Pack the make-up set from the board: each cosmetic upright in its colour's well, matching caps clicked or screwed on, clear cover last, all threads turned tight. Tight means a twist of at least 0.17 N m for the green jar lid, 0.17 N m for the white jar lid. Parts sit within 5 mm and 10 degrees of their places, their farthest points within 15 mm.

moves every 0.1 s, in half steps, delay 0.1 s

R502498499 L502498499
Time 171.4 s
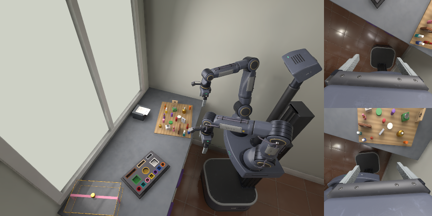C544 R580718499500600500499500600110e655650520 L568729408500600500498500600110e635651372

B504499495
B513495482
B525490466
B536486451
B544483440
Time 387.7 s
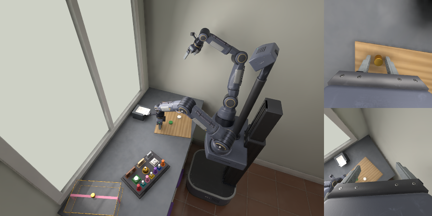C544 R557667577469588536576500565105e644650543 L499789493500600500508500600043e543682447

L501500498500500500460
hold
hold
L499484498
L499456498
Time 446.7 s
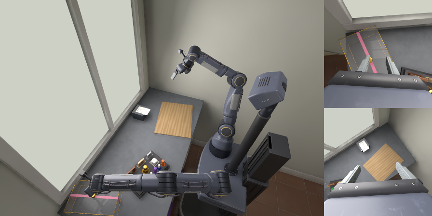C544 R530666504469588536576500565105e617650471 L406751347458586527553499585047e509688328

B500513500
hold
hold
hold
hold
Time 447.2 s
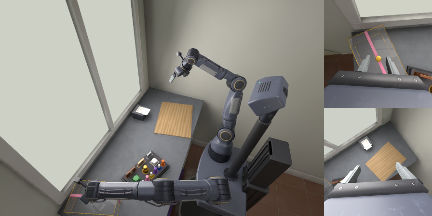C544 R528667498469588536576500565105e615650464 L404750341458586527553499585047e507688322

hold
hold
hold
L498502507496490495496
L495508510492480488500
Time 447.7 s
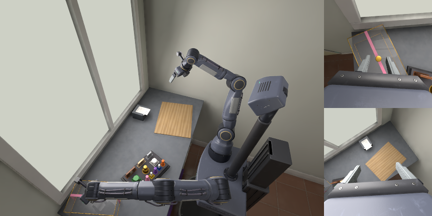C544 R527667497469588536576500565105e615650464 L404751341458587526552499586047e507688322

L495516510491476484500
L499522504491474484500
L502528501493478485500
L504528499495482489500
L503524497
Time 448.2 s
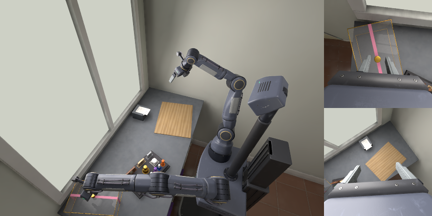C544 R527667497469588536576500565105e615650464 L403757342466593512533500594043e502695332

L504514499
L504508499
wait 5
L502498501
hold
L503498503
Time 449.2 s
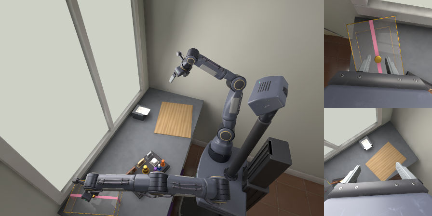C544 R527667497469588536576500565105e615650464 L403760342467594510530500595043e501697333

hold
hold
hold
L504520499
L504540499
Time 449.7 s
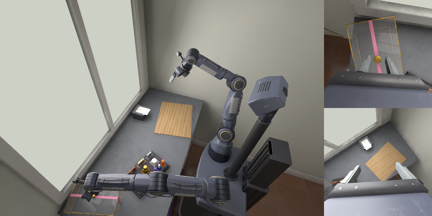C544 R527667497469588536576500565105e615650464 L403760342467594510530500595043e501697333

L504540499
L502522499
L502510499
hold
hold
